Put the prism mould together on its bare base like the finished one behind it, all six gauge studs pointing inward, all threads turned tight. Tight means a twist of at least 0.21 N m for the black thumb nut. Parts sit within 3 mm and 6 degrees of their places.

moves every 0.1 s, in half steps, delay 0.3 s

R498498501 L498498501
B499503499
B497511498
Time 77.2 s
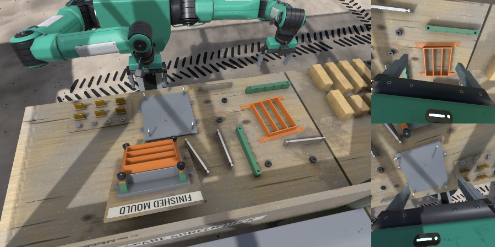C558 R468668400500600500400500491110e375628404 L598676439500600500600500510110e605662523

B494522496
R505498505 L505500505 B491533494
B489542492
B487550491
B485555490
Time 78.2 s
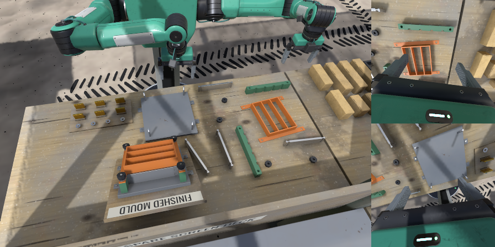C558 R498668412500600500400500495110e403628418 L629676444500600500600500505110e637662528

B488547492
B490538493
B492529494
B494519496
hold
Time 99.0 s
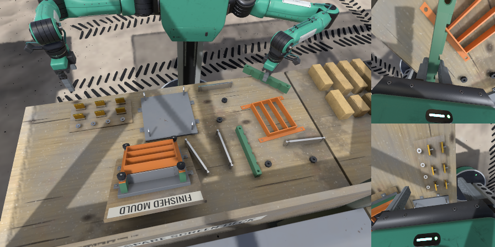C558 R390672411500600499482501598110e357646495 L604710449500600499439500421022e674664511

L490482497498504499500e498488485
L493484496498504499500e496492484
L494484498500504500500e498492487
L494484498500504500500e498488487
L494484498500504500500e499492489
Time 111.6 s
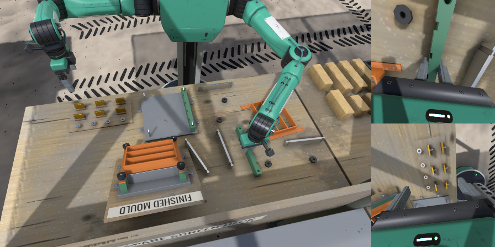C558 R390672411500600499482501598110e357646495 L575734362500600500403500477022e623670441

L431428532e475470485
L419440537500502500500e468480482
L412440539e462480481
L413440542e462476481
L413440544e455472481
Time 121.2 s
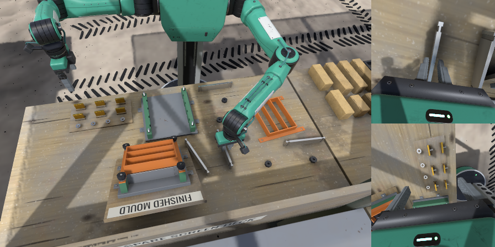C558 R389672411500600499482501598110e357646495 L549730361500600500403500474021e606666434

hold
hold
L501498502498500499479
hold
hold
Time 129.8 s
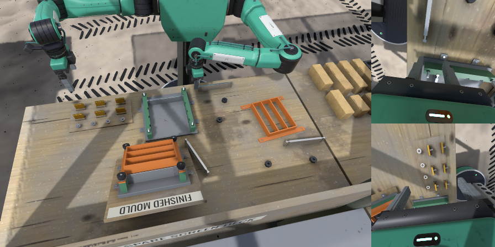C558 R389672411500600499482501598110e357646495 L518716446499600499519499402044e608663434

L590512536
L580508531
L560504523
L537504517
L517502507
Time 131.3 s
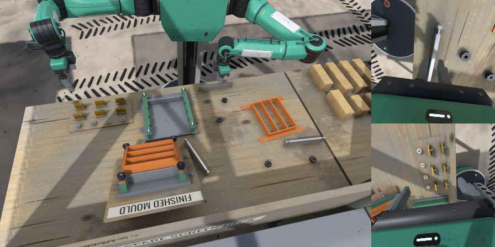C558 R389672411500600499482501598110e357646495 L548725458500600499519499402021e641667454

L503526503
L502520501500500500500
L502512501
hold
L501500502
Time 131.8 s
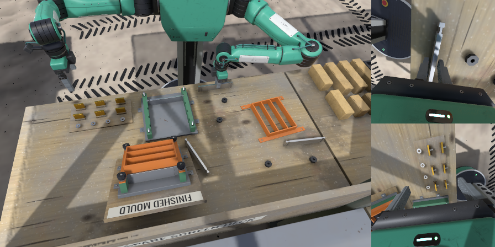C558 R389672411500600499482501598110e357646495 L547733458500600500518500402021e639672453

L501498502500500500479
hold
hold
hold
hold
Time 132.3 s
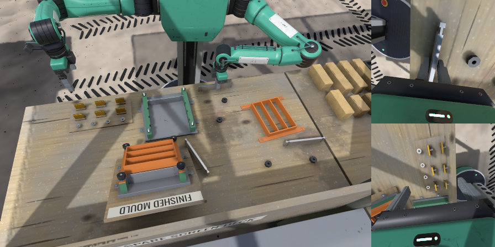C558 R389672411500600499482501598110e357646495 L547734458500600500518500402010e639673453

hold
L501488502
L501474502e499478496
L498450499
L492432498
L478426490
L461432476
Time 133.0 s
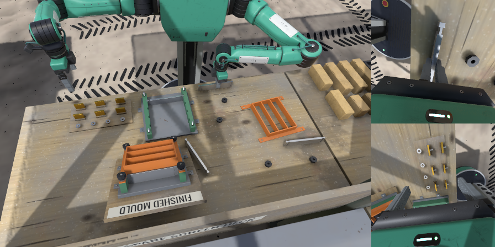C558 R390672411500600499482501598110e357646495 L547732458501600500518500402010e639671453

L441442465
L427450456
L419466450498498501500
L415480449
L415490449e415492463
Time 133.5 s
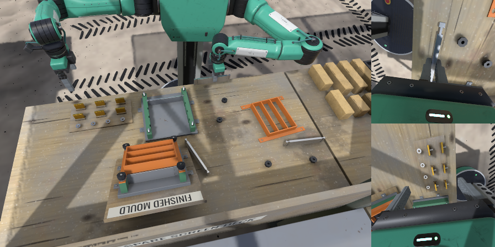C558 R390672411500600499482501598110e357646495 L539715452501600500518500402010e631661445

L413494446e418494468
L413496446e414500473
L413494446e413498477
L413494446e416502482
L417498447e416504487
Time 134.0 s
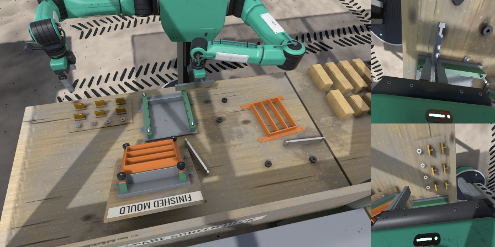C558 R389672411500600499482501598110e357646495 L517711439501600500519500402010e607659434

R503496503 L428504454e426502491
L443514465e441510496
L470522481e465516498
L493526494e487518501
Re501500496 L504514501e500510500
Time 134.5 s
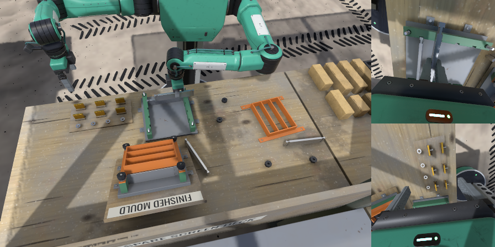C558 R389672411500600499482501598110e357646495 L492712422501600500519500402010e584659429

L504500501e500504500
Le498500499
hold
hold
L499494502499498502500
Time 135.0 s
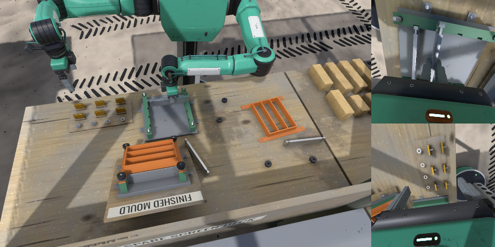C558 R390672411500600499482501598110e357646495 L488718420500600500519499402010e580662429

L496494501499498504500
L490492499498500506500
L485492500498500508500
L487492501
L494494500501500504500
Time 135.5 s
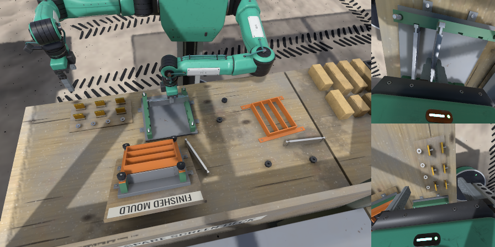C558 R389672411500600499482501598110e357646495 L487718419499600499520499402010e579662429

L498498501
L501504502
L503508503
L503508503
L503504503
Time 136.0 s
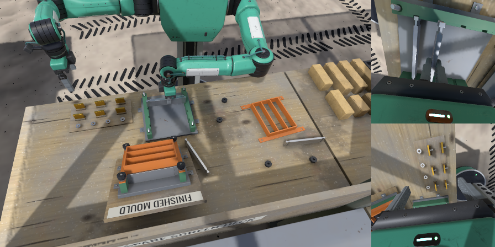C558 R389672411500600499482501598110e357646495 L484718419495600499520500402010e579663429

L505502504
L505504504501500498500
L501506502500498494500
L499510502500498494500
L499512504501500496500
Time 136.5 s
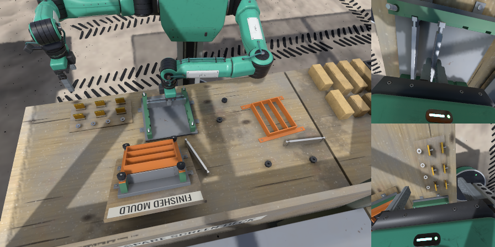C558 R389672411500600499482501598110e357646495 L484721419495600499519500402010e579665429

L501516502
L501520502
L501516502
L501510502
L501504502
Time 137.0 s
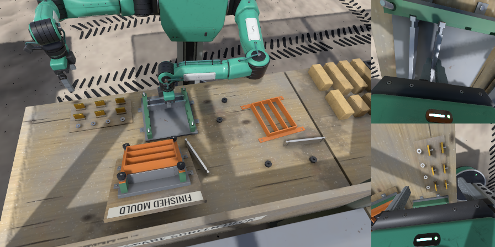C558 R389672411500600499482501598110e357646495 L484726419500600500520500402010e576667429

L501500502
hold
hold
L501494502
hold
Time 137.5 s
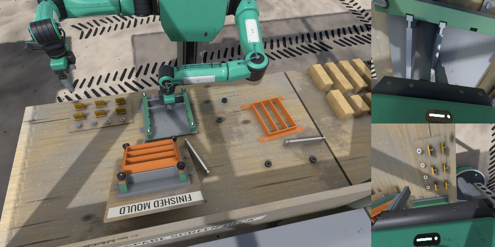C558 R389672411500600499482501598110e357646495 L484730419500600500520500402010e576669430

L501498502500500500510
L501498502500500500509
hold
hold
hold
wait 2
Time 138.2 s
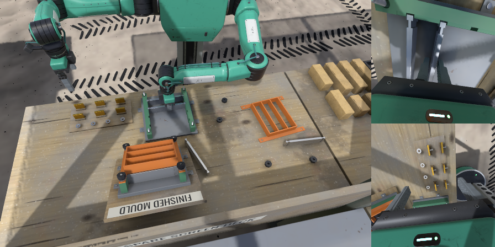C558 R389672411500600499482501598110e357646495 L484730419500600500520500402019e575669430

L503490503
L503480503
L506470502e501482498
L515462498500500500525e513474498
L538466492
L562480487
L585488479499502502500
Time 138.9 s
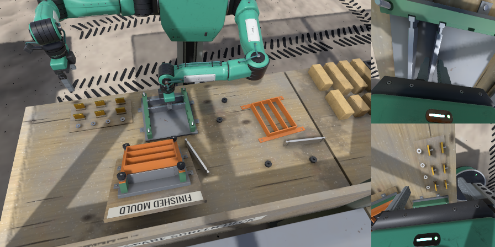C558 R389672411500600499482501598110e357646495 L484727419500600500520500402019e576667429

L600494477
L602498477500502500500e587496516
L603498475e586490520
L603496475
L605498476501502498500
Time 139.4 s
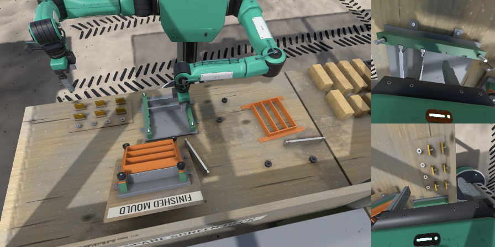C558 R390672411500600499482501598110e357646494 L503722414499600499519500402044e594664431

L603496475
L603498475
L603498475
L603498475500502500500e570494541
L603496475e563492541
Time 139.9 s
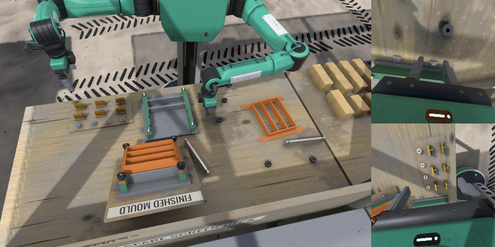C558 R389672411500600499482501598110e357646495 L531722407500600499517499402044e619663439

L601496475500502500500e559494542
L603498475e551494540
L603498475
L603496475
L605498476500502500500
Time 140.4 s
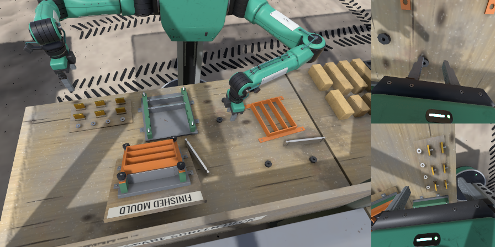C558 R389672411500600499482501598110e357646495 L560721400500600499516500401044e638662451

L605498476
L603498473
L601498475e522494525
L601498475501502498500e520490524
L603496475
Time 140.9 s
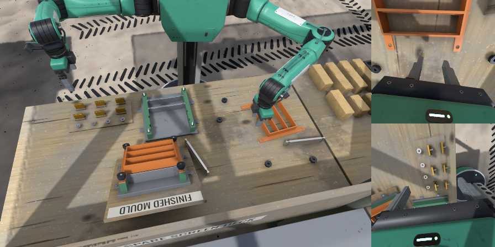C558 R390672411500600499482501598110e357646495 L589721393499600500515500401044e650662463

L601496475498502499500
L603496473
L601498475
L603498475e501498502
L600496477500502500500e496494493
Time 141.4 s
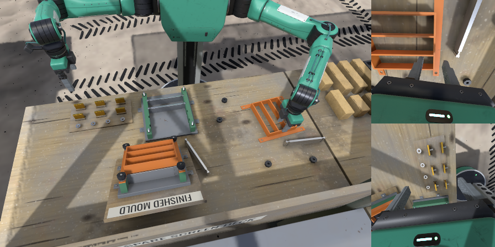C558 R390672411500600499482501598110e357646495 L617721385500600500513500401044e656661470

L596496477
L590498478499502498500
L565498483
L540496491
L518496497
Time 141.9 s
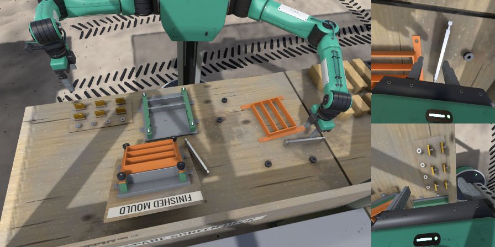C558 R390672411500600499482501598110e357646495 L646720378499600500512500401044e657660471

hold
hold
hold
hold
L498498501
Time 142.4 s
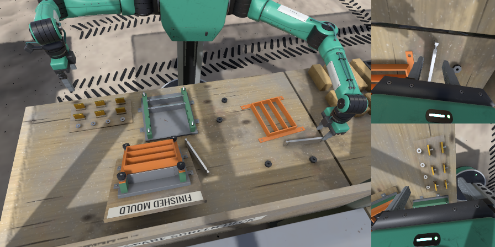C558 R390672411500600499482501598110e357646495 L656720376500600500512500401044e656661469

hold
L497498503
hold
hold
hold
L494502500500500500477
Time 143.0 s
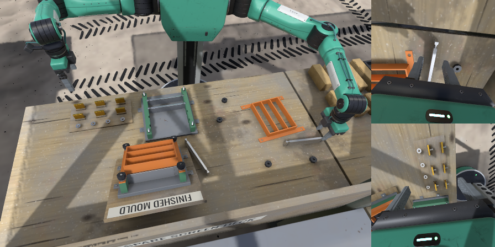C558 R390672411500600499482501598110e357646495 L656720376500600500512500401044e656661469

L485506500
L474510497
L464516496
L462520495500498500500
L466522496e489504488
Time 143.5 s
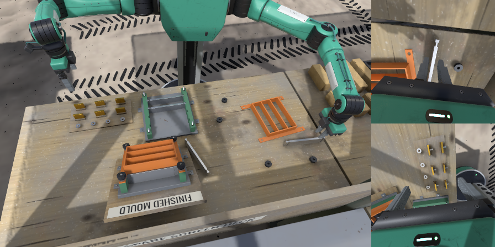C558 R390672411500600499482501598110e357646495 L653721375500600500512500401021e655661469

L478524498
L490524499
L496528501
L499528504
L501520502
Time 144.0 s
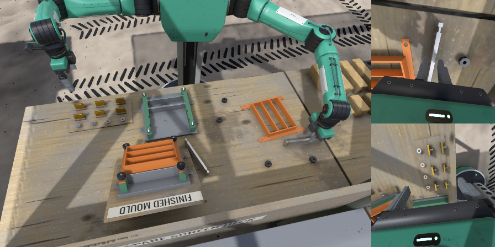C558 R390672411500600499482501598110e357646495 L645728374500600500512500401021e653663466

L501512502
L501506502
hold
L499498502
L499498502500500500479
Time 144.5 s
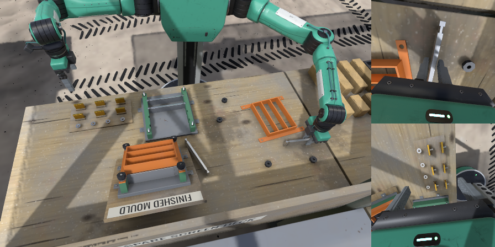C558 R390672411500600499482501598110e357646495 L645734374500600500512500401021e653666466

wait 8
L501498502
hold
hold
L501484502
L501470502
L495446503
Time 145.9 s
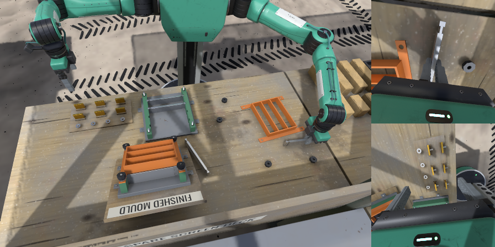C558 R390672411500600499482501598110e357646495 L645734374500600500513500401010e653666466

L486426504
L466432511
L441452516e500482500
L420470519e497488497
L402478522499498502500e493494490
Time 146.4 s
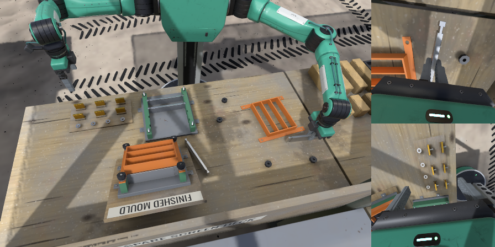C558 R390672411500600499482501598110e357646495 L643723374501600500513500401010e654663467

L397484527e490494485
L395482526e485492481
L395482526
L397482525499498502500
L397486525
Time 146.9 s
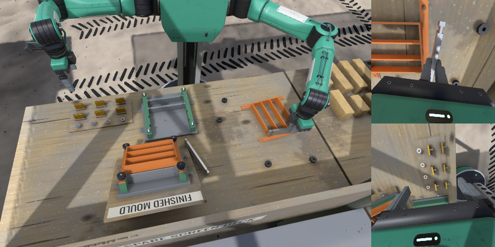C558 R390672411500600499482501598110e357647495 L619718380500600500514500401010e654659466

L395484524
L395484526500500500500e466494465
L397484527500498500500e461490462
L397484527e457492461
L399484525e451498459
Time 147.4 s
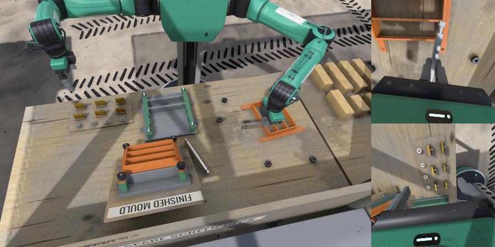C558 R390672411500600499482501598110e357646495 L590715386500600500515499401010e648659460

L399482525e448498458
L397484525499498502500e443498459
L399486525e439498458
L399488527e436498461
L399490527e432496462
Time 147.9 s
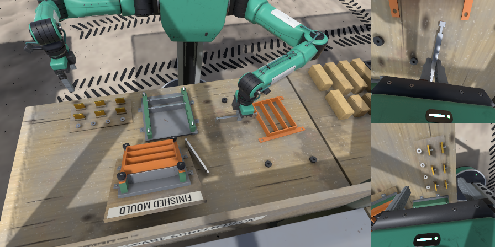C558 R390672411500600499482501598110e357646495 L561712392500600500516500401010e636658449

L399492527500498500500e426500462
L399494525e423500465
L399494525e420500469
L399494525499500502500e416500472
L399494527499498502500e413502475
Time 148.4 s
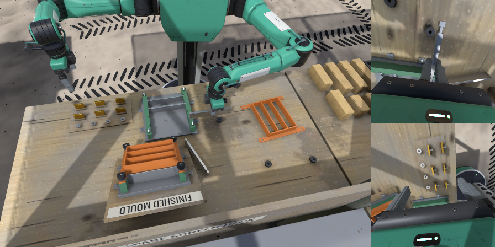C558 R389672411500600499482501598110e357646495 L531711398501600500518500402010e617657438

L401494528e412504479
L403494526e413498485
L413502521
L430510518499498502500
L463520512
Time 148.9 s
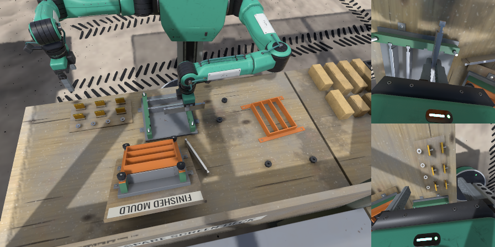C558 R389672411500600499482501598110e357646495 L502711405500600500519500402010e594657431

L493524504
L506514502
hold
L501492502
hold
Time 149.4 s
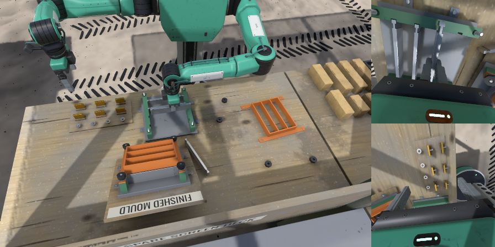C558 R389672411500600499482501598110e357646495 L490717407500600500520500402010e580660429

hold
hold
hold
L504492501
hold
hold
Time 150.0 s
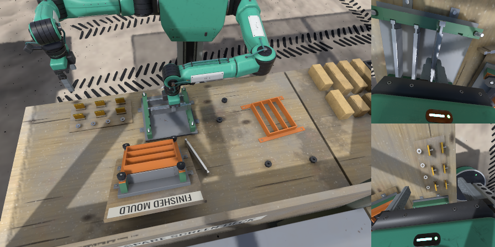C558 R389672411500600499482501598110e357646495 L490718407500600500520500402010e580660429

hold
L499494502499500502500
L494494500499500504500
L487492501498502506500
L485490500498502506500
L488492499498500506500
L492494500
L498498501499500504500
